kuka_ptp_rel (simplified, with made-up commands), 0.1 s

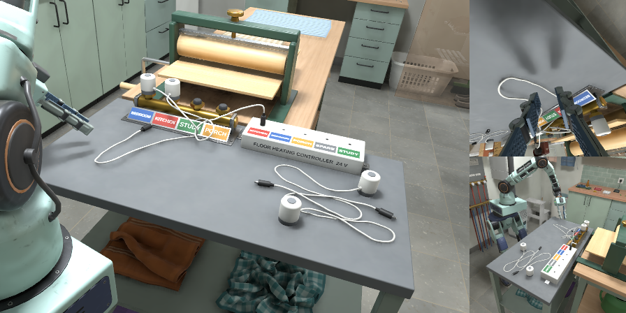R joints -34 48 37 108 99 -71 -33, 416 333 73, 60 -30 -74, 45 89 0, 29. Torso joints 362. Base. Camera -116 -367 538, 74 39 -55, 51 -86 8

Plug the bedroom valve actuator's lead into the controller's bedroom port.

PTP_REL {A1 1.54, A2 0.25, A3 -1.39, A4 -0.62, A5 -1.68, A6 1.19, A7 -1.30}
GRIP(29.0)
